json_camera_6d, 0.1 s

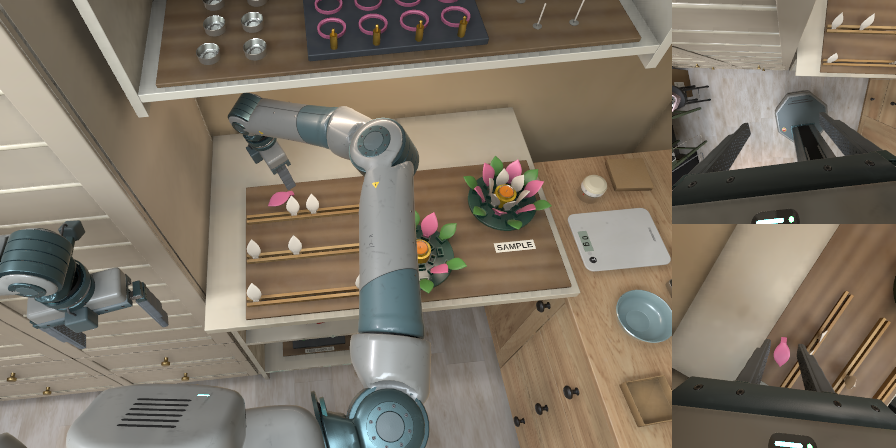R -131 -122 1260, 19 41 89, 50 74 -45, 49. L -364 178 837, 4 50 86, 96 -24 10, 128. Base. Camera 1120, -4 -50 -86
{"right": {"position": [-0.131, -0.122, 1.260], "rotation": [0.843, -0.535, 0.064, 0.503, 0.738, -0.451], "gripper": 0.049}, "left": {"position": [-0.364, 0.178, 0.837], "rotation": [-0.260, -0.828, 0.496, 0.965, -0.244, 0.098], "gripper": 0.128}, "base": [0.000, 0.000, 0.000]}

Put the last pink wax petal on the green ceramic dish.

{"right": {"position": [-0.162, -0.106, 1.251], "rotation": [0.803, -0.592, -0.072, 0.502, 0.736, -0.454], "gripper": 0.049}, "left": {"position": [-0.365, 0.179, 0.837], "rotation": [-0.260, -0.828, 0.497, 0.965, -0.244, 0.097], "gripper": 0.128}, "base": [0.000, 0.000, 0.000]}
